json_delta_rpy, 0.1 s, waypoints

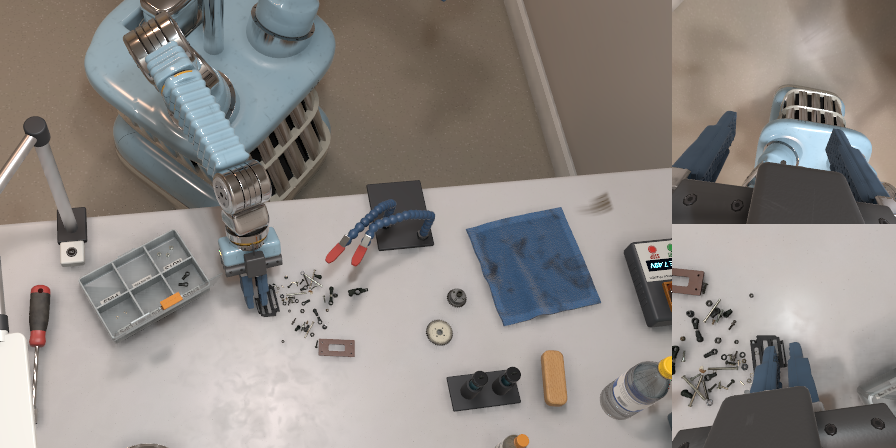R 517 -542 28, 40 -30 -87, -60 -80 1, 13. L 425 202 126, 0 0 -100, 0 -100 0, 94. Camera 825 -997 1429, -18 42 -89, 80 59 11

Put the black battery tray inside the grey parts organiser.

{"right": {"position": {"x": 1.7, "y": -0.6, "z": -4.9}, "rotation": {"roll": 0.5, "pitch": 0.2, "yaw": 0.7}}, "left": {"position": {"x": 0.0, "y": 0.6, "z": 0.3}, "rotation": {"roll": 0.0, "pitch": -0.1, "yaw": 0.0}}}
